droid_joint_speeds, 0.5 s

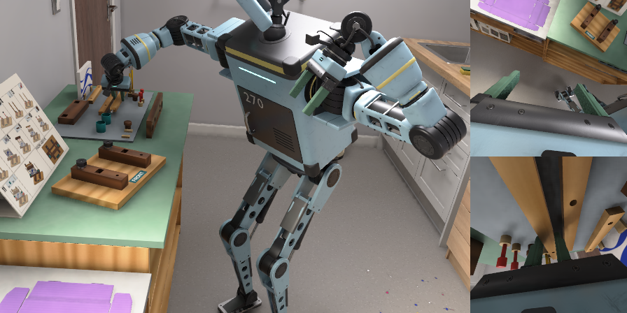R joints 91 96 -90 93 -115 86 -48, 266 -720 42, -33 -42 -85, 78 -62 1, 23. L joints 108 83 -25 135 119 -102 30, 309 320 385, 43 -26 -86, -51 -86 0, 110. Torso joints 425. Base. Camera 1147 1027 765, -60 -66 -45, -77 64 8

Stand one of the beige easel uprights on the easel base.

[0.32, 0.12, 0.15, 0.11, -0.01, 0.42, -0.21, 1.00, -0.01, 0.01, 0.00, 0.01, -0.01, 0.01, -0.01, 0.00, 0.003, 0.000, 0.000, 0.000]
